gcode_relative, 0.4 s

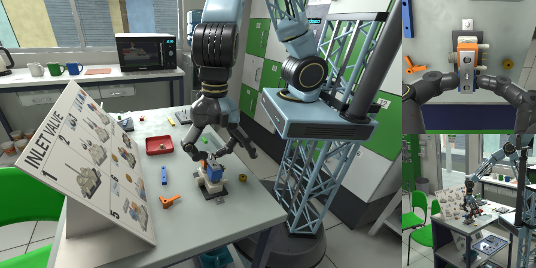R 423 397 102, -2 2 -100, -93 -36 1, 24, tips 0 -25 158, 30 110 168, 0 21 160, -30 110 168. Camera 445 834 427, 2 -86 -50, -100 -4 2

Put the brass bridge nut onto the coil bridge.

G91 G1 X-35.5 Y-7.1 Z31.1 A-0.1 B0.7 C-18.1 S30.1
M100 (index) 0.0 8.0 -6.9
M100 (middle) 0.0 0.9 0.0
M100 (ring) 0.0 7.3 -6.4
